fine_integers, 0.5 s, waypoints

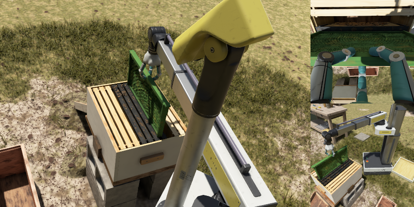R 700 574 897, 0 1 -100, -95 -32 0, 35, tips 0 -25 146, 22 12 146, -23 13 146. Camera -570 116 1894, 72 23 -66, 41 -90 14
70023,57360,89656,-25487,18285,73,3529,0,-2510,14602,2204,1235,14581,-2302,1326,14619

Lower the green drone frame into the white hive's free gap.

69990,57387,91520,-25489,18279,79,1998,0,-1969,14415,1560,1028,14386,-1499,791,14322
